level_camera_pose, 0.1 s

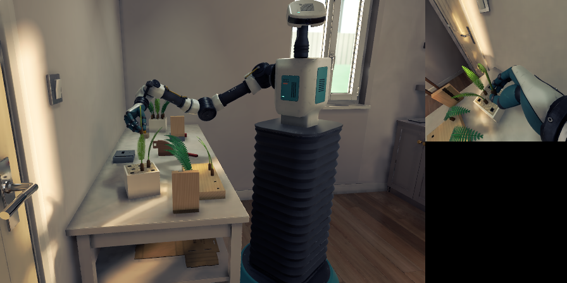R -297 262 1183, 47 67 -58, -76 -2 -64, 8, tips 15 34 124, 24 57 125, 6 58 125, -10 43 56, -22 42 51. Base. Camera 1269, 0 26 97, 100 -1 0
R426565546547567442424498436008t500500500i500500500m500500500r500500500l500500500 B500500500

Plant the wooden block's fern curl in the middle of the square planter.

R425575538548567444424500434000t501513496i498493498m500495498
